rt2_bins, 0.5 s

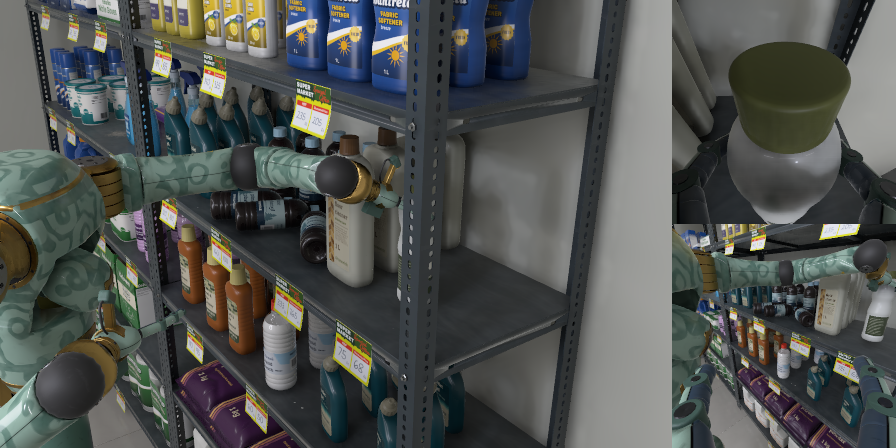R 252 -135 1343, -2 100 -7, 100 2 8, 83, tips 0 -50 96, 0 49 97. L 561 261 1354, 70 54 -47, 61 -79 0, 57, tips 0 34 96, 0 -34 97. Camera 643 -856 1780, -18 91 -38, 98 19 -1

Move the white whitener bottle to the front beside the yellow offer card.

0 128 128 128 128 128 128 0 128 128 128 128 128 128 96 91 125 128 128 128 127 128 128 128 128 128 128
